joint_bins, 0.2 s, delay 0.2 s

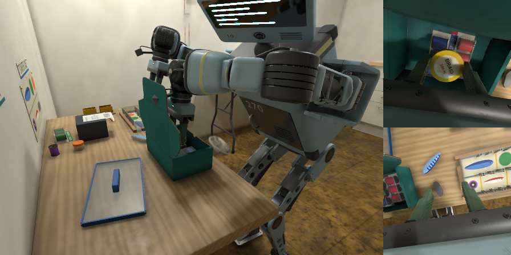R joints 151 55 -92 120 95 -91 64, 494 -245 179, 31 0 -95, 0 -100 0, 54. L joints 140 14 -97 97 96 -83 82, 514 4 82, 14 -1 -99, 0 -100 1, 59. Torso joints 271. Base. Camera 787 589 390, -45 -80 -39, -87 50 -1

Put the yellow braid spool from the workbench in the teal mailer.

128 128 128 128 128 128 128 124 125 128 126 129 125 130 129 123 128 128 128 128
